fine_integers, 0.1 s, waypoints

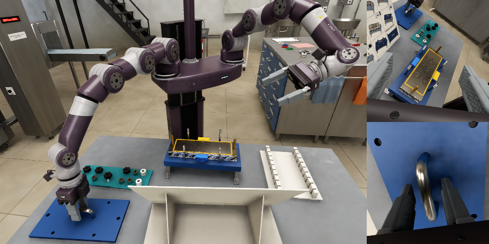R 365 -668 40, 13 -8 -99, -84 52 -15, 38. L 497 5 373, -35 -84 -41, -93 25 29, 94. Base. Camera 929 -528 651, -77 36 -52, 45 89 -4
36511,-66824,4043,-14937,26738,-2044,3841,49687,475,37252,13793,-14913,5487,9353,0,0,0

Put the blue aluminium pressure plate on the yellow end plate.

36459,-66824,4097,-15029,26793,-2183,41,49757,423,37198,13785,-14864,5514,9353,10,-19,8
